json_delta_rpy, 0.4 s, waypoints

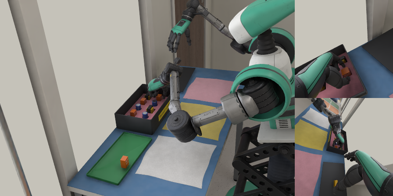R 517 -296 222, 0 0 -100, 41 91 0, 96, tips 15 -12 123, 21 106 124, 4 106 125, -13 107 122, -28 104 102. L 570 -71 46, 2 -24 -97, -100 1 -3, 21, tips 15 -22 124, 15 -71 126, 6 -44 73, -10 -40 65, -22 -39 59. Base. Camera -8 1250 849, 38 -78 -49, -92 -39 -8

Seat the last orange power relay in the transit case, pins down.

{"right": {"position": {"x": 0.0, "y": 0.1, "z": 0.0}}, "left": {"position": {"x": 0.3, "y": -0.1, "z": 6.6}, "grip": 0.21, "thumb": {"thumb_x": 0.1, "thumb_y": 0.1, "thumb_z": 0.0}, "index": {"index_x": -0.1, "index_y": -0.5, "index_z": 0.0}, "middle": {"middle_x": 0.0, "middle_y": 1.2, "middle_z": 1.7}, "ring": {"ring_x": 0.0, "ring_y": 0.0, "ring_z": 0.8}, "little": {"little_x": 0.1, "little_y": -0.1, "little_z": 0.5}}, "base": {"forward": 0.2, "left": 0.2, "turn_left": 0.0}}
